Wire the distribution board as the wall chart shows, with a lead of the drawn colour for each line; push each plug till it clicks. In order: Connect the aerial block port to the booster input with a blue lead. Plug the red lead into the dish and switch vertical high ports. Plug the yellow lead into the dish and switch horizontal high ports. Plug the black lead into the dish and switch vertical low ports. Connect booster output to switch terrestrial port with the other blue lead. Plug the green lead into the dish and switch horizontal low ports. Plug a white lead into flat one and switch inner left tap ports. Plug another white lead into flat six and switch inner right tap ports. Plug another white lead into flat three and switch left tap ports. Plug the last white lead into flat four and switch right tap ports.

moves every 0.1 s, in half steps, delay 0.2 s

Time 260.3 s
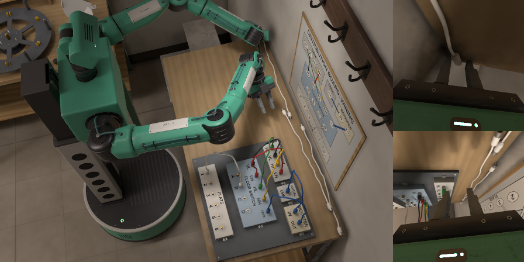C560 R543857478533576444586500551032e491794424 L547884601524574563403518516028e451806592

L497498495
L495494491
L496494485
L496496485
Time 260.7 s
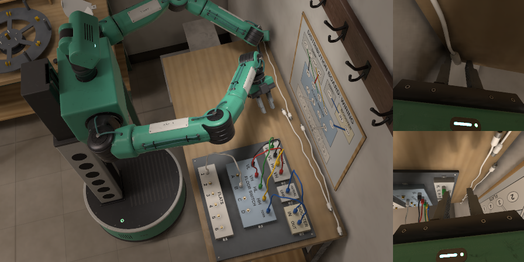C560 R543857478533576444586500551032e491794424 L547884601524574563403518516028e451806593

L496500489
L497504495
hold
hold
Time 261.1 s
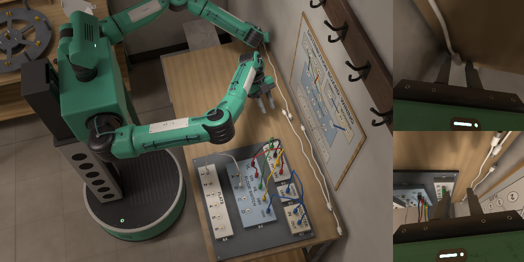C560 R543857478533576444586500551032e491794424 L546884598524574562403518516028e452806592

hold
L498502500500500500500
hold
hold
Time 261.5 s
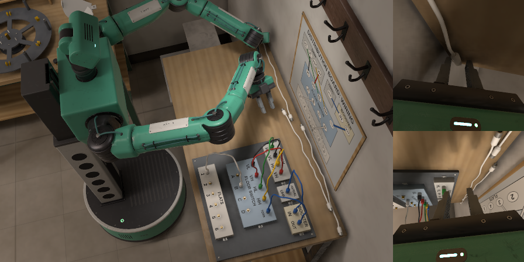C560 R543857478533576444586500551032e491794424 L546884598524574563403518516028e452806592

hold
hold
hold
hold
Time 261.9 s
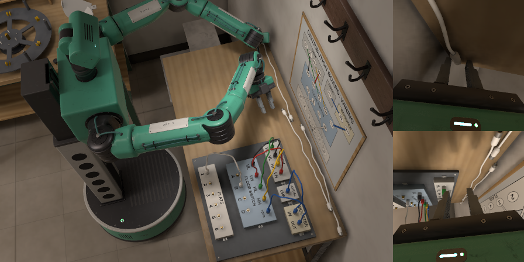C560 R543857478533576444586500551032e491794424 L546884598524574563403518516028e452806592

hold
hold
hold
hold
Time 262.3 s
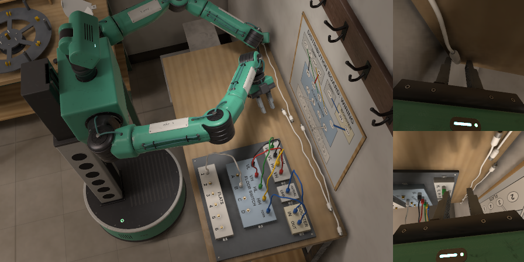C560 R543857478533576444586500551032e491794424 L546884598524574563403518516028e452806592

hold
hold
hold
hold
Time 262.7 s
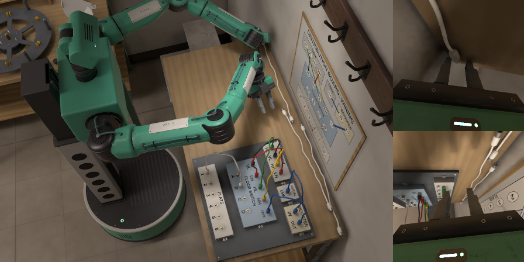C560 R543857478533576444586500551032e491794424 L546884598524574563403518516028e452806592

hold
hold
hold
hold
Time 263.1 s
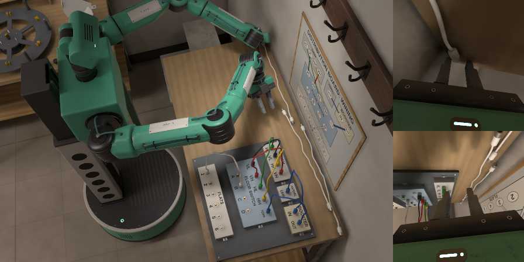C560 R543857478533576444586500551032e491794424 L546884598524574563403518516028e452806592

hold
hold
hold
hold
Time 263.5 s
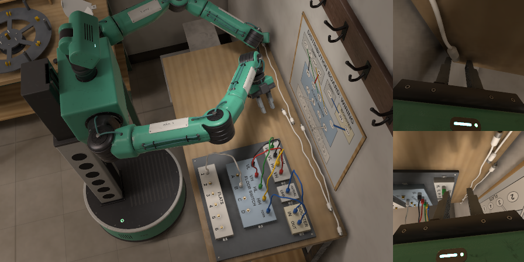C560 R543857478533576444586500551032e491794424 L546884598524574563403518516028e452806592

hold
hold
hold
hold
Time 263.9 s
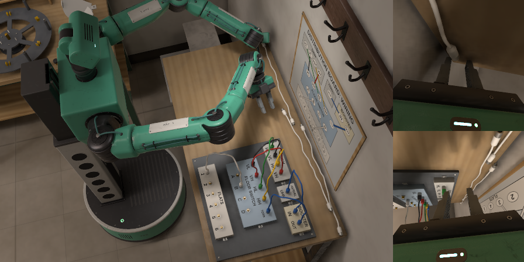C560 R543857478533576444586500551032e491794424 L546884598524574563403518516028e452806592

hold
hold
hold
hold
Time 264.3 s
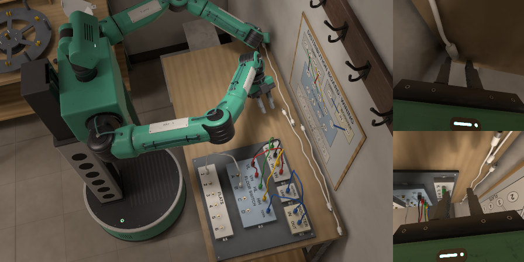C560 R543857478533576444586500551032e491794424 L546884598524574563403518516028e452806592

hold
hold
hold
hold
